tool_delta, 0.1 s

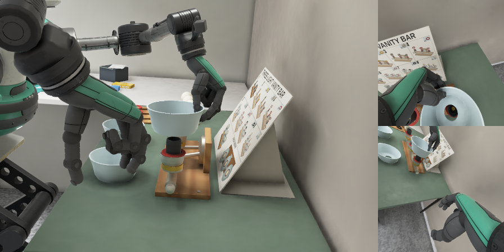R -100 225 506, 1 100 -1, 75 0 66, 62, tips 14 8 124, 23 85 125, 6 85 126, -10 40 66, -22 39 60. L 42 263 916, -26 90 -35, -93 -33 -16, 0, tips 15 -41 124, 25 -52 125, 6 -53 124, -10 -43 56, -22 -42 50. Base. Camera 457, 2 30 95, 100 -6 0

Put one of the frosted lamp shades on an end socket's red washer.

R500500500500500500501t500500500i500500500m500500500r500500499l501500500 L505499506499498499500t506463477i494518491m499517489r500500500l500500500 B500500500
